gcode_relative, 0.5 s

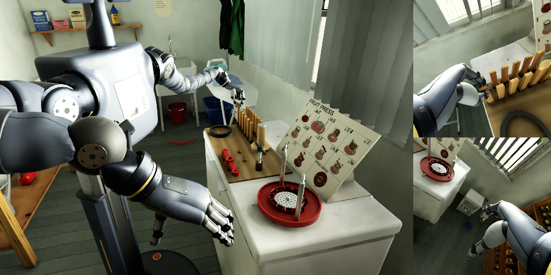R 430 -310 326, 0 0 -100, 87 50 0, 96, tips 15 -12 123, 21 106 124, 4 106 125, -13 107 122, -28 104 102. L 236 788 147, 19 -32 -93, -85 -52 0, 5, tips 16 -36 125, 23 -56 125, 7 -55 125, -10 -41 59, -21 -40 53. Base. Camera 579 -576 667, -33 82 -46, 93 35 -5

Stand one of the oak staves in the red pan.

T2 G91 G1 X12.3 Y-17.2 Z110.6 A-0.1 B-0.1 C-12.3 S0.0
T2 M100 (ring) -1.0 -0.7 -1.5
T2 M100 (little) -0.3 -0.8 -1.8
